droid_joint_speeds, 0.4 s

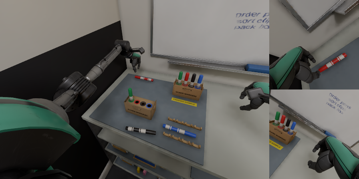R joints 80 47 -79 107 36 -52 63, 603 -76 141, 27 19 -94, 93 19 31, 18, tips 15 24 124, 15 70 125, 6 44 74, -10 41 66, -21 39 59. L joints 65 42 -30 51 49 -62 1, 680 473 90, 1 -1 -100, -99 -15 0, 17, tips 15 -25 124, 15 -69 125, 6 -43 75, -10 -40 66, -21 -39 59. Torso joints 235. Base. Head 36 34. Camera 131 53 495, 58 49 -65, 59 -81 -8

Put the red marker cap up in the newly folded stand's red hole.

[0.00, 0.00, 0.00, 0.00, 0.00, 0.00, 0.00, 0.81, 0.000, 0.000, 0.000, 0.000, 0.000, 0.000, 0.000, 0.000, 0.000, 0.000, 0.000, 0.000, 0.000, 0.000, 0.000, 0.01, -0.08, 0.01, -0.25, 0.01, 0.16, -0.14, 0.82, 0.000, 0.000, 0.000, 0.000, 0.000, 0.000, 0.000, 0.000, 0.000, 0.000, 0.000, 0.000, 0.000, 0.000, 0.000, 0.000, 0.000, 0.000, 0.000, 0.00, 0.00]
